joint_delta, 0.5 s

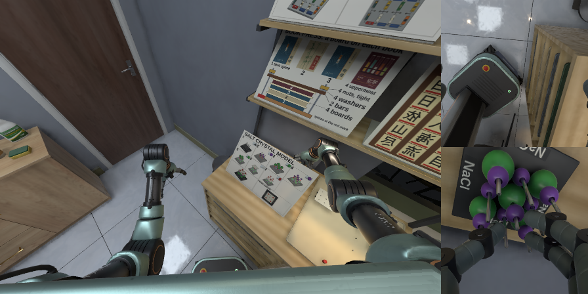R joints 41 26 32 27 -62 -96, 621 -504 883, 28 0 -96, 32 94 9, 17, tips 0 -17 146, 12 17 146, -12 17 147. L joints 13 -5 100 -5 -113 136, 475 213 966, 0 0 -100, 73 -68 0, 126, tips 0 75 145, 12 -74 147, -12 -74 147. Torso joints 861. Base. Camera 132 -5 1619, 65 -3 -76, -4 -100 0

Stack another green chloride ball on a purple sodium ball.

R477508555506469517505t500497500i500502500m500502500 L500500501500500500500 B500500500
